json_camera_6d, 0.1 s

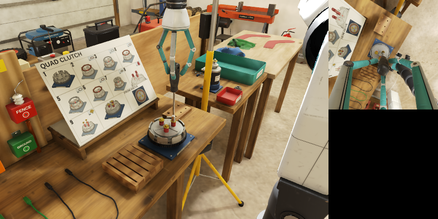R 35 -121 777, 0 84 54, 77 34 -54, 37, tips 0 -25 199, 21 13 199, -21 12 199. Base. Camera 591, 0 -84 -54
{"arm": {"position": [0.035, -0.121, 0.777], "rotation": [0.640, -0.415, 0.647, 0.768, 0.343, -0.540], "gripper": 0.037, "thumb": [0.000, -0.025, 0.199], "index": [0.021, 0.013, 0.199], "middle": [-0.021, 0.012, 0.199]}, "base": [0.000, 0.000, 0.000]}

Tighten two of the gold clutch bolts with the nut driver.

{"arm": {"position": [0.034, -0.120, 0.777], "rotation": [0.289, -0.517, 0.806, 0.957, 0.152, -0.246], "gripper": 0.038, "thumb": [0.000, -0.026, 0.199], "index": [0.021, 0.013, 0.200], "middle": [-0.022, 0.012, 0.199]}, "base": [0.000, 0.000, 0.000]}
